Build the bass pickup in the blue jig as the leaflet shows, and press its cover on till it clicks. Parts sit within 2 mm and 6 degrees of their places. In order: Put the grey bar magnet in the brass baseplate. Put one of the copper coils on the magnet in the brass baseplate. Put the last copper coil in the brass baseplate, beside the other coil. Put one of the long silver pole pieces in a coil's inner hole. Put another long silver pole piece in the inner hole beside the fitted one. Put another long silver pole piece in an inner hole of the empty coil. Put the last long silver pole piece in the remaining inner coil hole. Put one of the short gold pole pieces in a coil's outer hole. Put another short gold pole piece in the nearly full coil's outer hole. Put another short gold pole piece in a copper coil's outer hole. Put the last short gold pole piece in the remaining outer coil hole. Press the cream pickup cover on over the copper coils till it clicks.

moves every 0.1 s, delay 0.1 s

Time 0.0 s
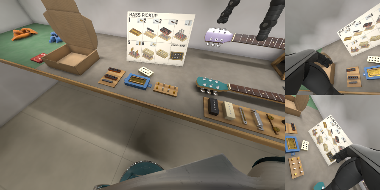C553 R561521321500600500478500598096t515488623i521606624m504606625e623514276 L469501324500600500522500402096t515512623i521394624m504394625e419483262 E487553

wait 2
R500501500 L500501500
Re501498498 Le498497500
hold
R500500500e503494496 L500500500e497493499
Re503493495 Le497492499
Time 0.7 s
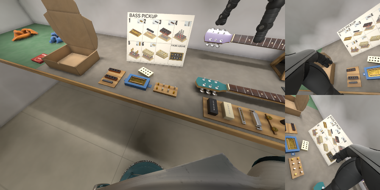C553 R561523321500600500478500598096t515488623i521606624m504606625e623515276 L469503325500600500522500402096t515512623i521394624m504394625e418483263 E487553

Re504491493 Le496490498
Re504492494 L500502500e496491499
Re504490493 Le496490498
Re504489493 Le496489498
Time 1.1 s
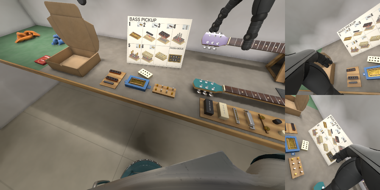C553 R560530325500600500478500598096t515488623i521606624m504606625e624517276 L468510328500600500522500402096t515512623i521394624m504394625e416486265 E487553

R500501500e504488492 Le496488498
Re504487492 Le496486498
Re504486492 Le496486498
Re504486492 Le496486498
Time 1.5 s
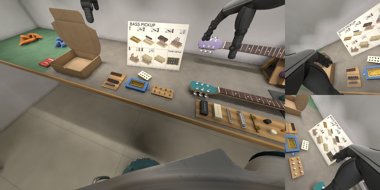C553 R559538328500600500478500598096t515488623i521606624m504606625e625520276 L467518332500600500522500402096t515512623i521394624m504394625e414488268 E487553

Re504486492 Le497486498
Re503485493 Le497486498
Re503485493 Le497486499
Re503484493 Le497486499
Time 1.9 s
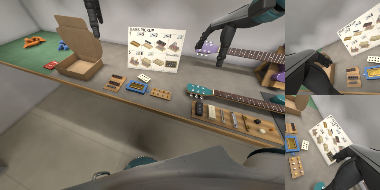C553 R558548332500600500478500598096t515488623i521606624m504606625e626523277 L467528335500600500522500402096t515512623i521394624m504394625e412492271 E487553

Re503484493 Le498486499
Re502484494 Le498486499
R500500500e502484495 Le498486499
Re502483495 Le498486499
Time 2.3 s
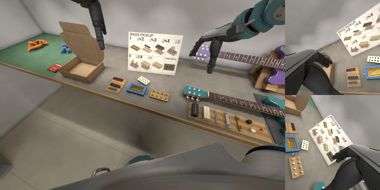C553 R557558335500600500478500598096t515488623i521606624m504606625e626526278 L466537339500600500522500402096t515512623i521394624m504394625e410495273 E487553

Re502483495 Le499486499
Re502484496 Le499487500
R500499500e501487497 L500499500e499489500
Re501488497 Le499491500
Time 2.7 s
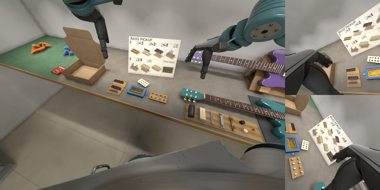C553 R557567338500600500478500598096t515488623i521606624m504606625e626529279 L465547341500600500522500403096t515512623i521394624m504394625e409499276 E487553

Re501490498 Le500492500
Re500491498 Le500493500
Re500493499 Le500494500
hold
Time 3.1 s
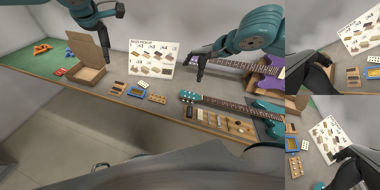C553 R557571339500600500478500598096t515488623i521606624m504606625e626530279 L465551343500600500522500403096t515512623i521394624m504394625e409501277 E487553

R500499500e500496499 L500499500e500496500
hold
hold
L500500499
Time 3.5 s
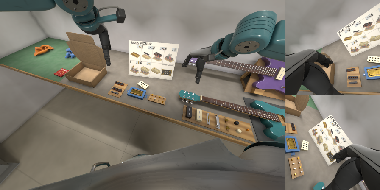C553 R556573339500600500478500598096t515488623i521606624m504606625e626531279 L465553343500600500522500402096t515512623i521394624m504394625e409502278 E487553

hold
hold
B501500499
B504503492
B511508479
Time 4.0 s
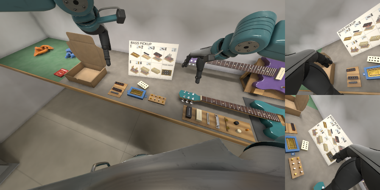C553 R556573339500600500478500598096t515488623i521606624m504606625e626531280 L465553343500600500522500402096t515512623i521394624m504394625e409502278 E487553

B518513465
B525518453
B531522443
B536524435
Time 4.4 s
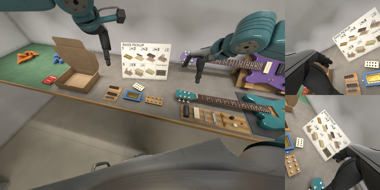C553 R556573339500600500478500598096t515488623i521606624m504606625e626531280 L465553343500600500522500402096t515512623i521394624m504394625e409502278 E487553

B539525429
B540526426
B540526427
B538525430
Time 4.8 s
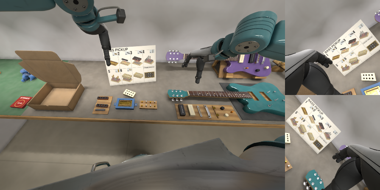C553 R557573339500600500478500598096t515488623i521606624m504606625e626531279 L465553343500600500522500402096t515512623i521394624m504394625e409502278 E487553

B535523436
B530520444
B524516455
B517512467
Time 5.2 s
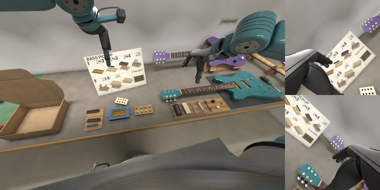C553 R557573339500600500478500598096t515488623i521606624m504606625e627531279 L465553343500600500522500402096t515512623i521394624m504394625e409502277 E487553

B510507480
hold
hold
hold
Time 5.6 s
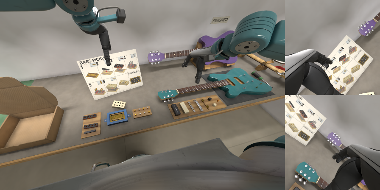C553 R557573339500600500478500598096t515488623i521606624m504606625e626531279 L465553343500600500522500402096t515512623i521394624m504394625e409502278 E487553

hold
hold
hold
hold
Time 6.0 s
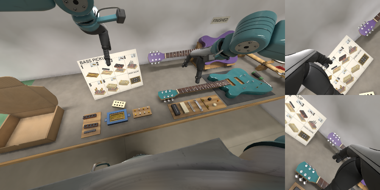C553 R556573339500600500478500598096t515488623i521606624m504606625e626531279 L465553343500600500522500402096t515512623i521394624m504394625e409502278 E487553

hold
E512499
E539497
E571494
E593492
E595492
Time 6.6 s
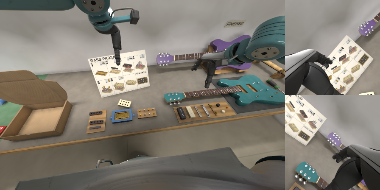C552 R575573327500600500496500600096t515488623i521606624m504606625e633531255 L486553347500600500504500400096t515512623i521394624m504394625e419502294 E498552

E574494
hold
hold
hold
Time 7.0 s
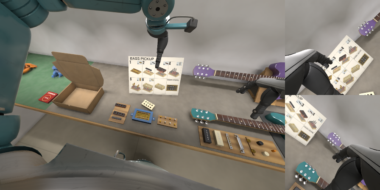C550 R600574300500600500526500596096t515488623i521606624m504606625e634531214 L521554346500600500474500403096t515512623i521394624m504394625e441503315 E515550

hold
hold
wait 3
Li498500500m500512501
Li496500500m500543488
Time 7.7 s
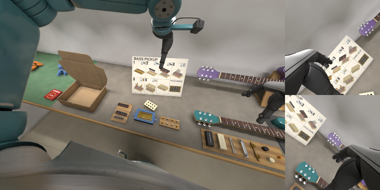C550 R601574298500600500527500596096t515488623i521606624m504606625e633531213 L522554346500600500473500404096t515512623i521394624m504397626e442503315 E516550

Li495500500m501558464
Lm502543455
Li498500500m502519466
Lm501504486
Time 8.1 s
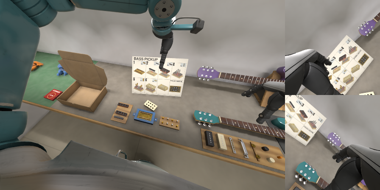C550 R601574298500600500527500596096t515488623i521606624m504606625e633531213 L522554346500600500473500404072t515512623i516396624m505454586e442503315 E516550

Lm500502493
Lm500500495
Rm500499500
Ri498500500m500488501
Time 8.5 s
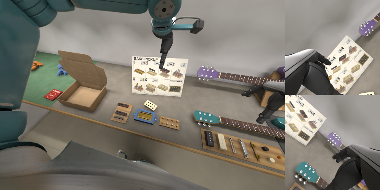C550 R601574298500600500527500596096t515488623i521606624m504606625e633531213 L522554346500600500473500404072t515512623i516394624m506456574e442503315 E516550

Ri496500500m500457488
Ri495500500m501442464
Rm502458455
Ri498500500m502481466
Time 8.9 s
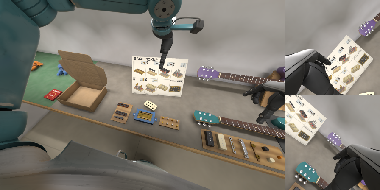C550 R601574298500600500527500596076t515488623i517605624m505553602e633531213 L522554346500600500473500404072t515512623i516394624m506456574e442503315 E516550

Rm501496486
Rm500498493
Rm500500495
R497502501500499500500t500505501i500495501 L498502499500501500500t500495501i500504501
